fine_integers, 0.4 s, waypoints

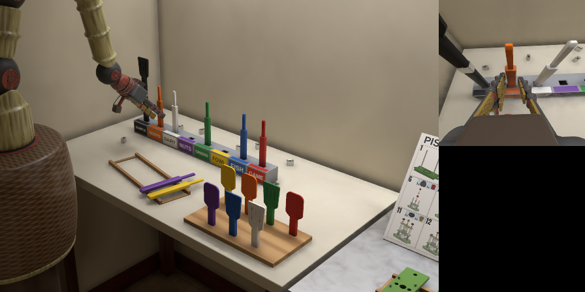R 655 74 109, 70 -2 -71, -2 -100 1, 30. Base. Camera -670 -1440 889, 67 61 -42, 67 -74 0
65473,7414,10852,28957,-209,11873,2990,0,0,0

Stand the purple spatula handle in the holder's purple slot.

61264,5897,13950,28742,1404,12406,2992,45,5,1
